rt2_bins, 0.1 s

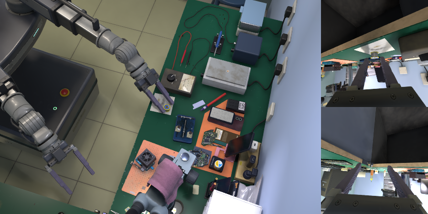R 604 -417 25, 75 -33 -57, 40 92 0, 80. L 765 -54 27, 77 -30 -56, 36 93 0, 36. Camera 936 -665 1157, -15 46 -87, 93 36 3

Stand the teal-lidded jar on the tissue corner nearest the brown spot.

0 128 128 128 128 128 128 0 134 117 133 125 122 121 141
